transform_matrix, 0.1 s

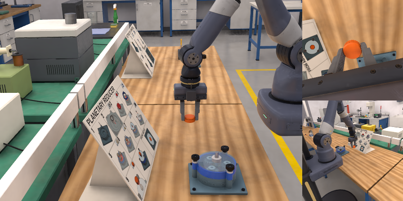R 440 69 134, 1 0 -100, -100 -4 -1, 38. Base. Camera 526 1256 655, 4 -93 -36, -100 -3 -3
matrix: 0.036 -0.999 0.005 0.440 -0.999 -0.036 -0.001 0.069 0.001 -0.005 -1.000 0.134; gripper: 0.038
base: 0.000 0.000 0.000

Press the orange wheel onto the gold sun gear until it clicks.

matrix: 0.037 -0.999 0.004 0.422 -0.999 -0.037 0.006 0.120 -0.006 -0.004 -1.000 0.133; gripper: 0.028
